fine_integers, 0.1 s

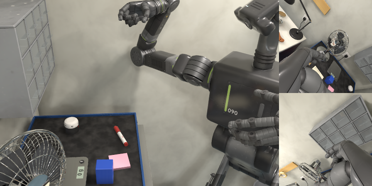R 206 -401 534, 84 49 -23, 51 -86 3, 44, tips 15 5 124, 15 85 125, 6 43 74, -10 40 67, -21 39 59. L 379 87 459, -11 -96 -28, -96 2 30, 96, tips 15 12 123, 21 -106 124, 4 -106 125, -13 -107 122, -28 -104 102. Camera 924 237 789, -67 -56 -49, -65 76 1
20593,-40141,53409,-21621,-6144,-17318,4411,1523,519,12429,1499,8510,12514,592,4348,7412,-1015,3998,6654,-2108,3942,5931,37851,8737,45870,14921,-12186,7882,9600,1500,1195,12310,2112,-10563,12425,397,-10616,12531,-1257,-10692,12153,-2815,-10436,10223

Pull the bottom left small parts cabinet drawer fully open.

24584,-39439,54258,-21760,-3722,-17117,2757,1523,1819,12429,1499,7211,12514,592,4347,7401,-1020,4009,6620,-2078,3940,5933,37945,8780,45835,14913,-12173,7872,9600,1500,1194,12310,2112,-10562,12425,397,-10616,12531,-1257,-10692,12153,-2815,-10435,10223
